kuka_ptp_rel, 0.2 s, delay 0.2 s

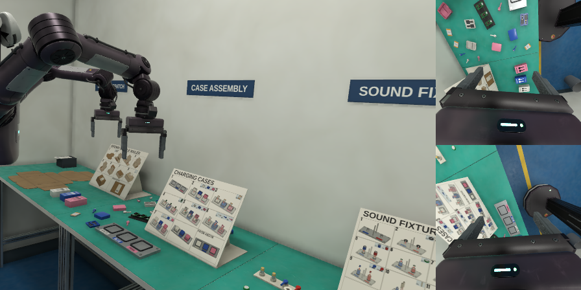R joints 143 44 -134 99 -82 34 43, 482 -288 387, 0 0 -100, -100 0 0, 110. L joints 142 45 -132 99 -84 33 43, 483 291 387, 0 0 -100, -100 -1 0, 110. Torso joints 787. Base. Camera 177 -1214 550, 53 84 -12, 85 -52 8

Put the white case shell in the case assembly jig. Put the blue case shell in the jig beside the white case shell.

R: PTP_REL {A1 0.07, A2 0.01, A3 0.05, A4 0.13, A5 -0.03, A6 0.00, A7 0.11}
L: PTP_REL {A1 0.08, A2 0.13, A3 -0.03, A4 0.10, A5 -0.03, A6 -0.03, A7 -0.03}
SET_base({forward 26.2, left -15.0, turn_left 1.48})
